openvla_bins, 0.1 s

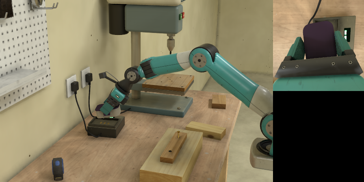R -126 67 1707, -62 71 33, 12 -33 94, 73. Camera 741, 0 -95 -32

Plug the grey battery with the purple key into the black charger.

125 128 133 123 132 140 171
